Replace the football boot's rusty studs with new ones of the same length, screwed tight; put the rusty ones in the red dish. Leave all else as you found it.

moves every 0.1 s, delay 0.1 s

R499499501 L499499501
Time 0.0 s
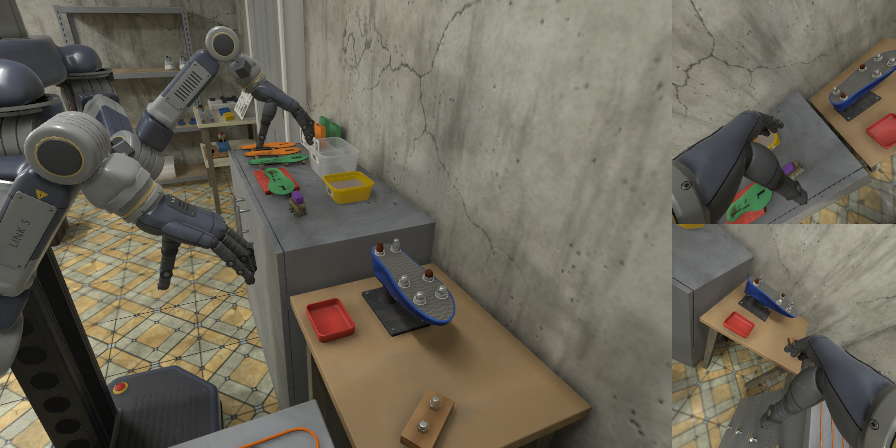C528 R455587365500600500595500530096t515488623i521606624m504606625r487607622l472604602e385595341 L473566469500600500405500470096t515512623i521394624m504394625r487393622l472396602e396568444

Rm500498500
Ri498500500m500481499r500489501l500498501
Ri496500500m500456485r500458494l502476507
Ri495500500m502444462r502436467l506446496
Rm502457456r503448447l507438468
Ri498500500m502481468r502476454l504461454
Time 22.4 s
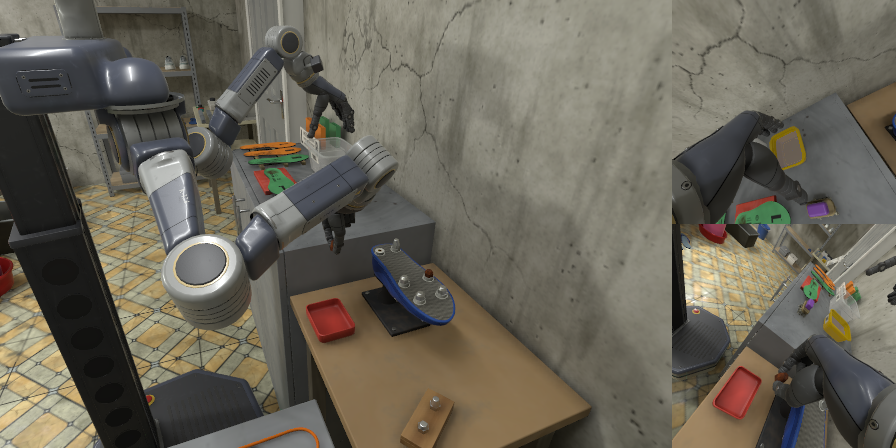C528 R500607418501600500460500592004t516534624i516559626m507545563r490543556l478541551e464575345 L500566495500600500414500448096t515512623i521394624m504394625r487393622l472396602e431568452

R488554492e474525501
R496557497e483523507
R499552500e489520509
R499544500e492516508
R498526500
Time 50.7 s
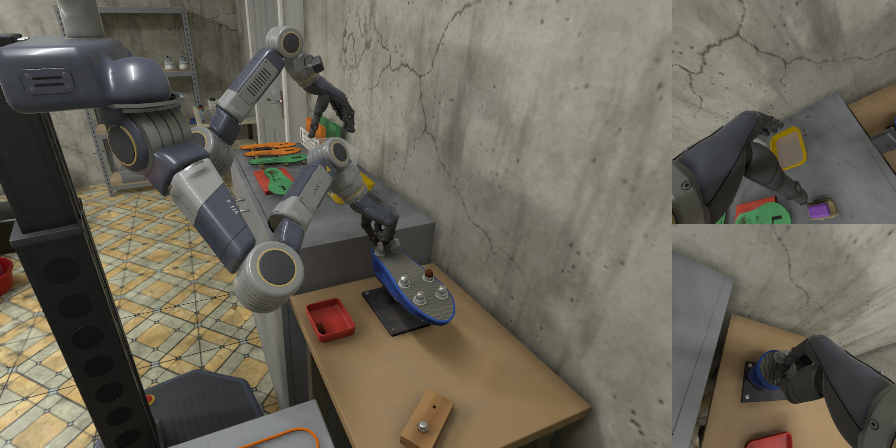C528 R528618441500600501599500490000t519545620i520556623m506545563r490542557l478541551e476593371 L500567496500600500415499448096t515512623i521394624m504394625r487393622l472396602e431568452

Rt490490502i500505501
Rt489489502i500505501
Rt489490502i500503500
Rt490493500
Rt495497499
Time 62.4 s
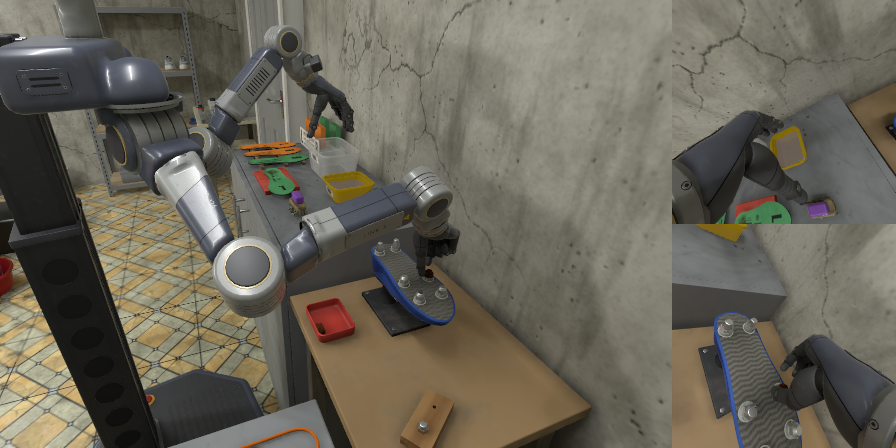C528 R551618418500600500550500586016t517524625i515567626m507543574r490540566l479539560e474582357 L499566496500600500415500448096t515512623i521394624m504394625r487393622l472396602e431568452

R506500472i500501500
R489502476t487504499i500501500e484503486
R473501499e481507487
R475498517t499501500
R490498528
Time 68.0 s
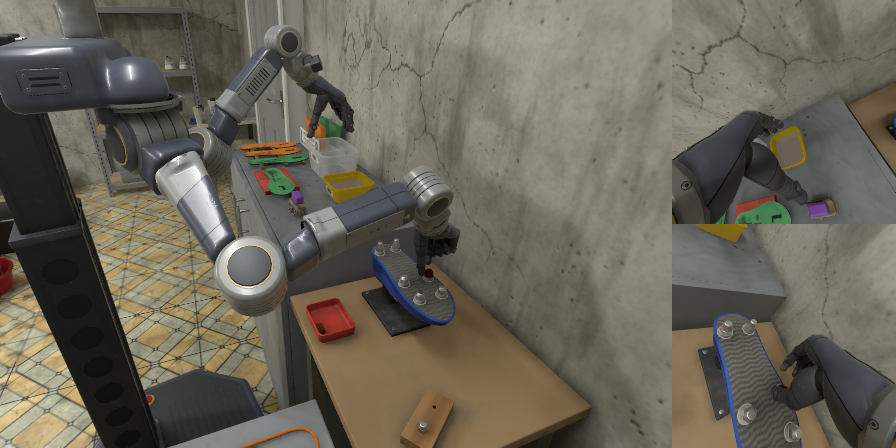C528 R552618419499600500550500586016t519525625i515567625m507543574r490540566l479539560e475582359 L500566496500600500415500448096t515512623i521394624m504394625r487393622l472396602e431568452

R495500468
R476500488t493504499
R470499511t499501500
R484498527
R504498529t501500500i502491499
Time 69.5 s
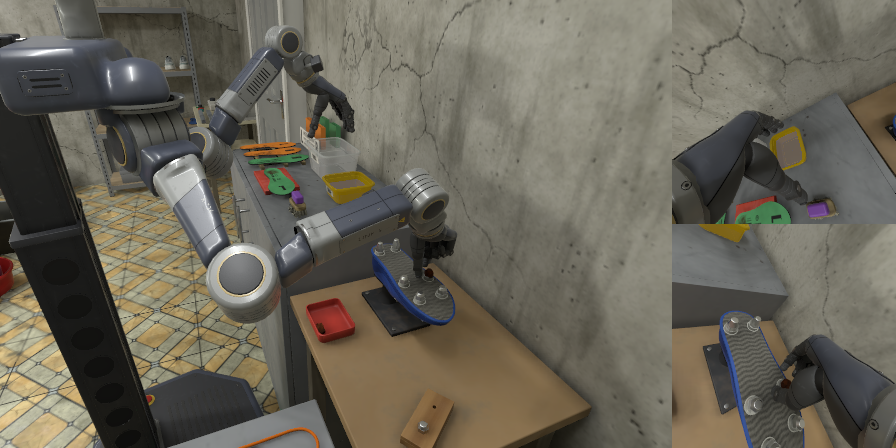C528 R549618418500600500551500586014t515526625i515567625m507543574r490540566l479539560e473583357 L500566495500600500415500448096t515512623i521394624m504394625r487393622l472396602e431568452

R513499474i499501500
R495499468t488505499
R476500488t494504499
R470498510t499501500
R484498527i501498500e502502503
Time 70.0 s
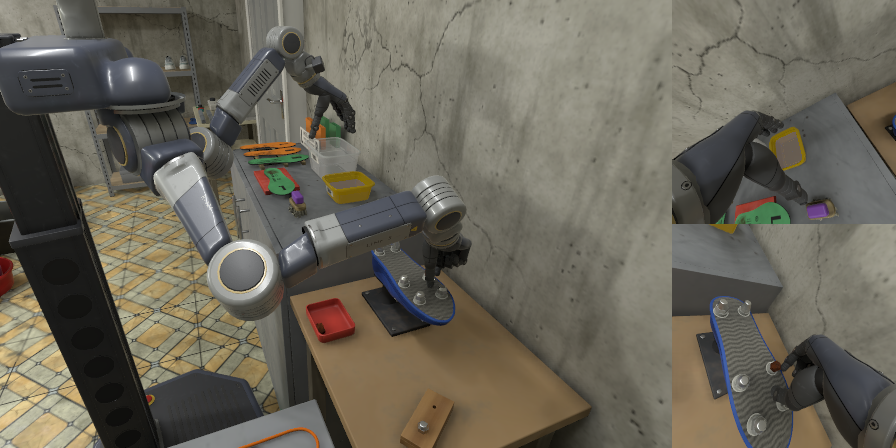C528 R551618409501600500551500586015t515526624i514569625m507543574r490540566l479539560e471583355 L501567495499600500414500448096t515512623i521394624m504394625r487393622l472396602e431568452

R504499530i502491499e518493512
R522499512i501497500
R527500490i500499500
R512499474t496502499
R495499468t491504499
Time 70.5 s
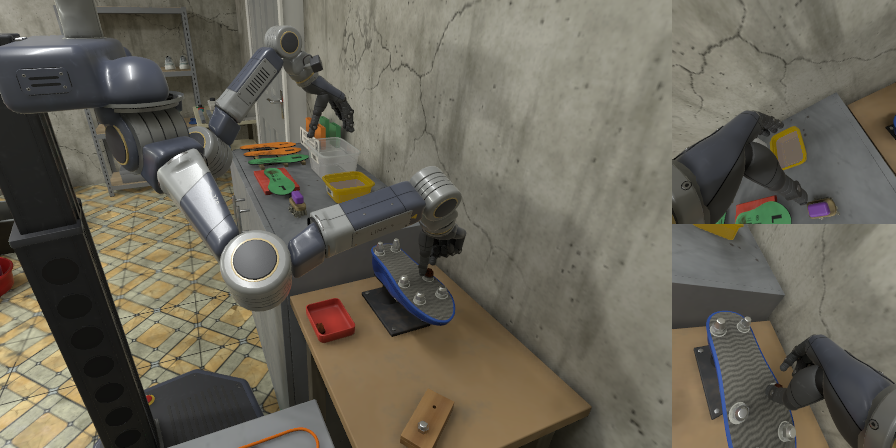C528 R554618417499600500550500586018t527522625i516567625m507543574r490540566l479539560e476581359 L500566495500600500415500448096t515512623i521394624m504394625r487393622l472396602e431568452

R477500488t494504499
R471499510t498501500e484508491
R484498527t499500500
R503498530i502491499
R521499512i500497500
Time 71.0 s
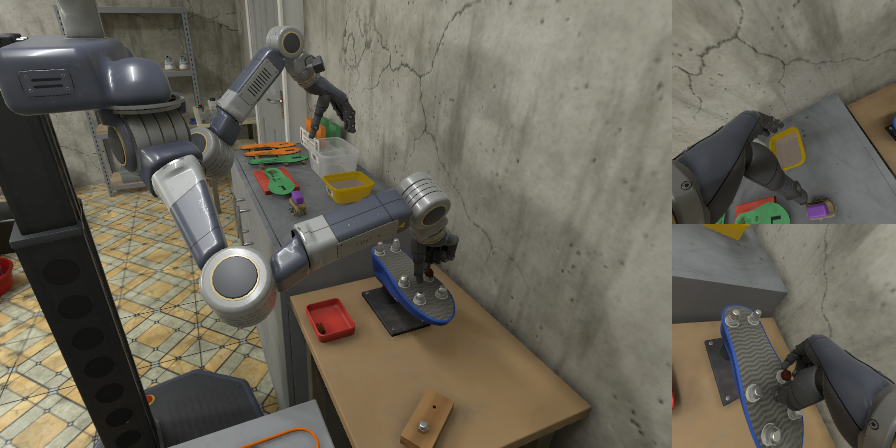C528 R548618415500600500551500586015t514526624i515569625m507543574r490540566l479539560e470583355 L500566495500600500415500448096t515512623i521394624m504394625r487393622l472396602e431568452

R527500490i500499500
R513500474
R495500468t488504500i500501500
R477501487t493504499e480507485
R471498508t498501500
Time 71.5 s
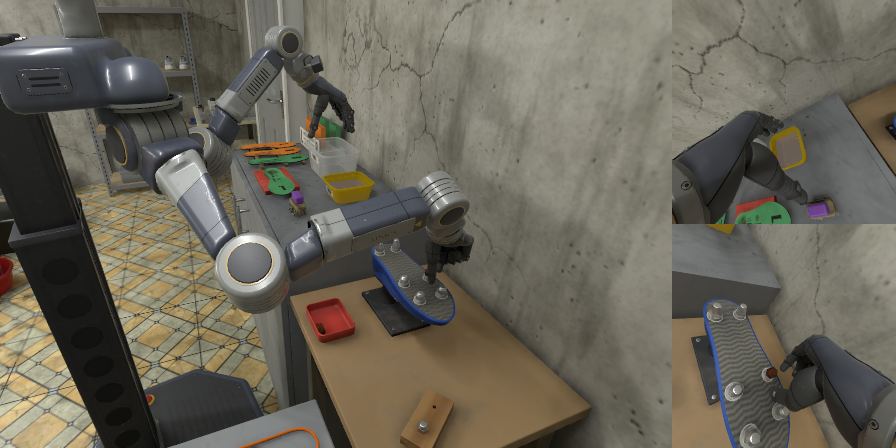C528 R554618410500600500551500586015t516525625i515567625m507543574r490540566l479539560e473582357 L500567495500600500414500448096t515512623i521394624m504394625r487393622l472396602e431568452

R487498516
R506499512t501500500i502490499
R511499505
R505500501i500498500
Ri499500500
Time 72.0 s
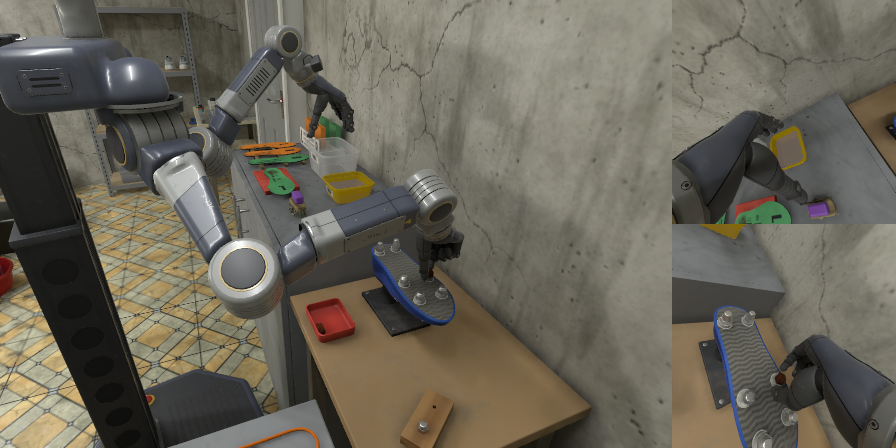C528 R551618414500600500551500586014t515526624i516567625m507543574r490540566l479539560e473582356 L500566495500600500415500448096t515512623i521394624m504394625r487393622l472396602e431568452

hold
Ri500501500
hold
R498499501
R498499501
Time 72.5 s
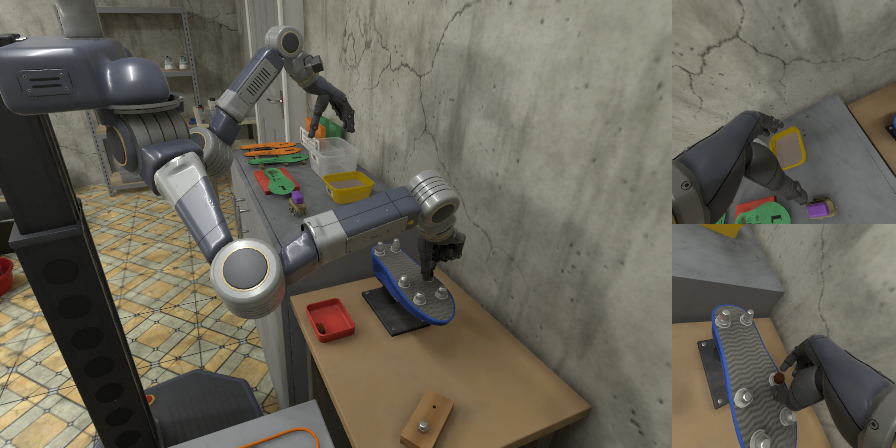C528 R551618414500600500551500586014t515527624i515567625m507543574r490540566l479539560e473582357 L500566495500600500414500448096t515512623i521394624m504394625r487393622l472396602e431568452

hold
hold
R499499500499517500500
R499499500499534500500
R498499500500539499500
R498499500500540499500e495506500
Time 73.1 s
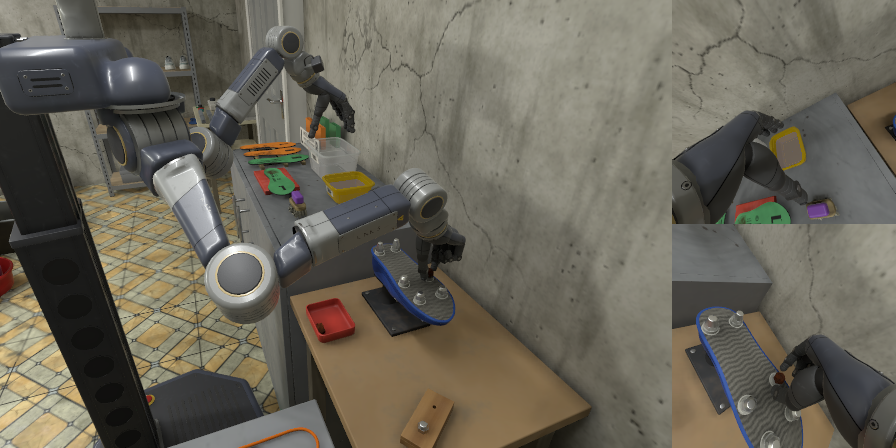C528 R551618414500600499570501571014t515527624i515567625m507543574r490540566l479539560e470584355 L500566495500600500414500448096t515512623i521394624m504394625r487393622l472396602e431568452

R499499501500540500500
R500499500500537500500
R500499493500524500500
R500498485
R492499487
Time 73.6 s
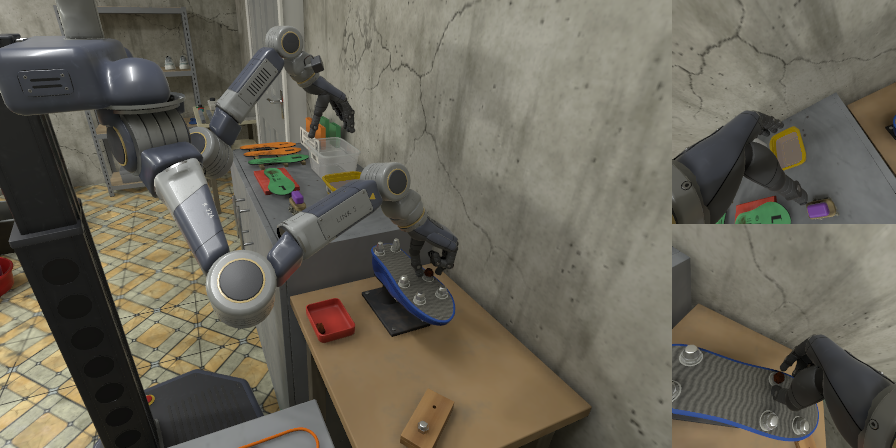C528 R551618413500600499599500514014t515527624i515567625m507543574r490540566l479539560e469588358 L500566495500600500415500448096t515512623i521394624m504394625r487393622l472396602e431568452

R484499497
R485499515e500502502
R494499529e512498509
R511499529e521493514
R524500515500499500500i502491499e522490513
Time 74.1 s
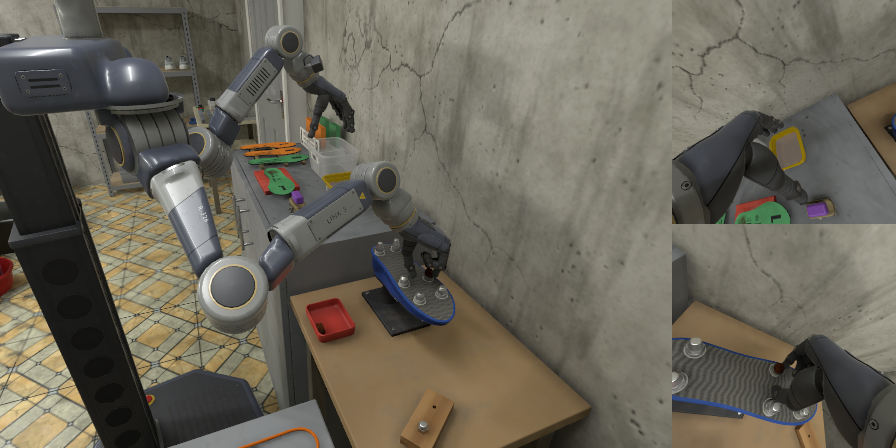C528 R548617414500600499599500512018t515527624i514575626m507543574r490540566l479539560e468589357 L500566494500600500414500448096t515512623i521394624m504394625r487393622l472396602e431568452

R522499489i500497499e508493501
R509498473i500499500
R494498481t497501500
R486500497500504499500
R488501505500519500500t492506499
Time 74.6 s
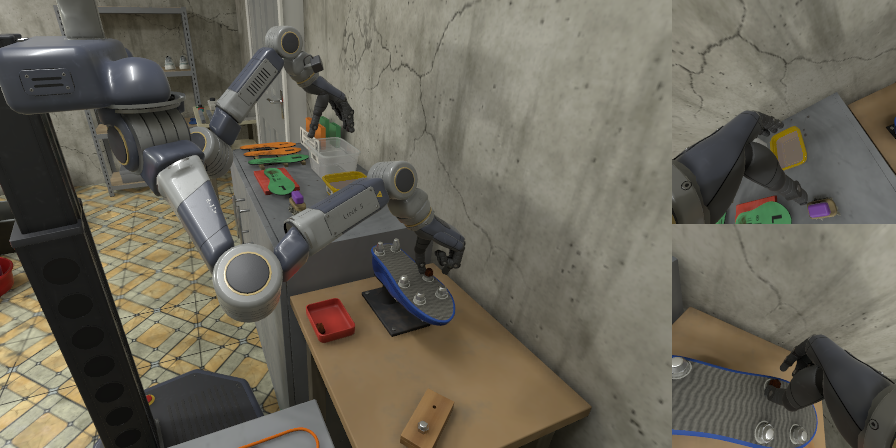C528 R554617413500600499599500513019t521522625i515567625m507543574r490540566l479539560e471587358 L500566496500600500415500448096t515512623i521394624m504394625r487393622l472396602e431568452

R494500504500536500500t498502500e516503520
R498499504500544500500e523499527
R499498502499546500500t501504500i500495500e526498532
R498498500499547500500t501506500
R498499500499544500500i500494500
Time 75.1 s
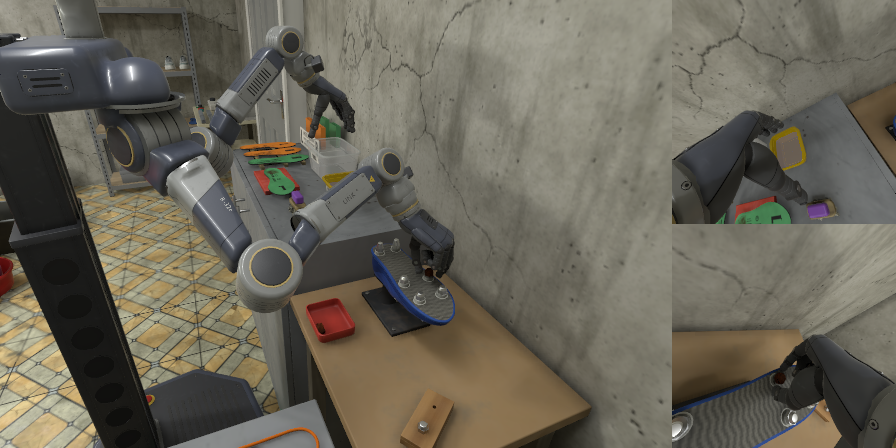C528 R551618414500600500588500453013t514527625i515566626m507543574r490540566l479539560e478588369 L500566495500600500415500448096t515512623i521394624m504394625r487393622l472396602e431568452

R498499500499527500500t500505500i500494500e515495523
R498498500500510499500t501500500i500494500
Rt501506498i501494498l500500499
R498499500500496500500t501513495i502488495m500500497r500500497l500500498
R499499501499478501500t502519493i503484493l501500497
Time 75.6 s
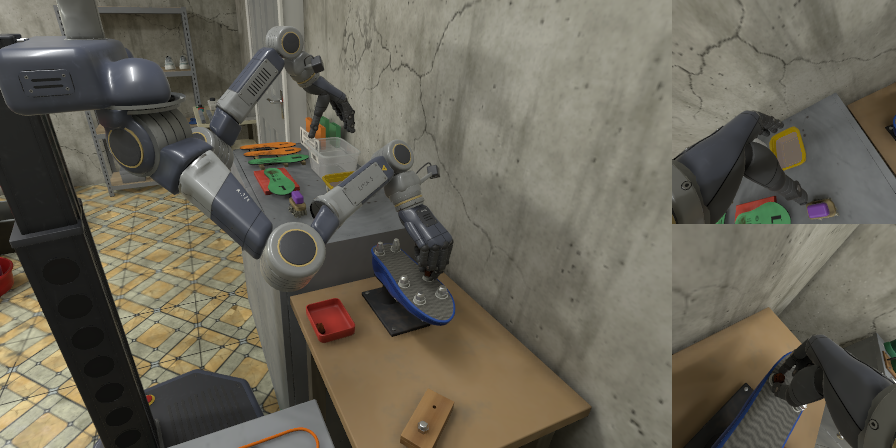C528 R551618414501600500561500420006t515531625i515561626m507543574r490540566l479539560e484587378 L500566495500600500414500448096t515512623i521394624m504394625r487393622l472396602e431568452

R499499501500459501500t501518494m500500497r500500497e480502468
R498498500500450500500i503484494m500500497r500500497l501501497
R498498500500449500500m500500497r500500497e473501464
R498499500501449500500m500500497l500500498
R499499501501449500500m500500497r500500497l500500498e481493473
